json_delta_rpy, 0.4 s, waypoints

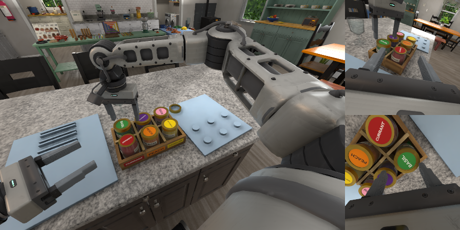R 488 -109 110, 0 0 -100, 59 81 0, 74. L 377 33 139, 26 -96 -14, -97 -26 1, 77. Base. Head -35 42. Camera 109 -48 426, 61 -43 -66, -58 -82 0

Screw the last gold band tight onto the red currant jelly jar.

{"right": {"position": {"x": 18.7, "y": -153.4, "z": 2.8}, "rotation": {"roll": 0.1, "pitch": 0.2, "yaw": 18.6}}, "left": {"position": {"x": 0.0, "y": -0.2, "z": 0.0}, "rotation": {"roll": 0.0, "pitch": 0.0, "yaw": 0.1}}, "base": {"forward": 0.0, "left": -0.1, "turn_left": 0.0}}
